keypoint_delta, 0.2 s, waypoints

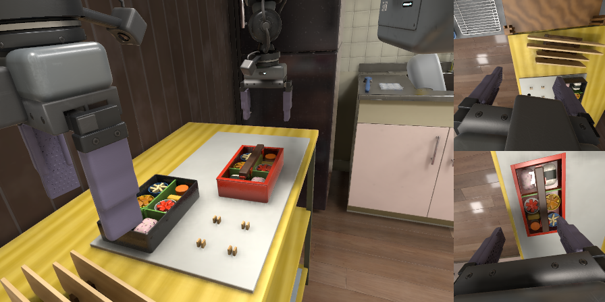R 83 227 704, 0 100 0, -94 0 35, 94. L -131 129 209, 0 100 0, -78 0 62, 94. Base. Camera 1279, -3 41 91, 100 8 0

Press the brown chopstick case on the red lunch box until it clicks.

done
